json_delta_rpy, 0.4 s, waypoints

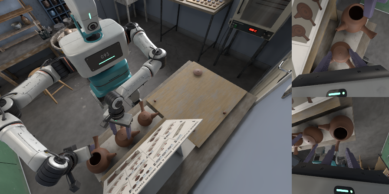R 451 -327 197, -41 13 -90, -30 -96 -1, 45. L 471 -156 139, 16 -22 -96, -81 -59 0, 73. Base. Camera 758 -133 836, -48 27 -84, 60 80 -9

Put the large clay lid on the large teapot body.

{"right": {"position": {"x": -0.1, "y": 0.1, "z": 0.0}}, "left": {"position": {"x": -2.7, "y": 2.8, "z": 74.9}, "rotation": {"roll": 0.1, "pitch": -0.1, "yaw": 0.0}}, "base": {"forward": 0.1, "left": -0.1, "turn_left": 0.0}}
